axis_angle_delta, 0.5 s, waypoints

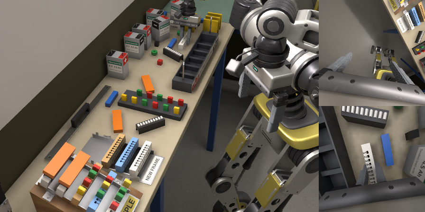R 105 -595 878, 13 16 -98, 77 -64 0, 19. L 298 272 1221, 0 0 -100, 0 -100 0, 110. Base. Camera 688 782 1735, -24 -73 -64, -95 32 0

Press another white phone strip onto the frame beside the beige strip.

right position: 1.4 1.5 3.3; rotation: -0.04 -0.02 -1.00 0.2; gripper: 0.0
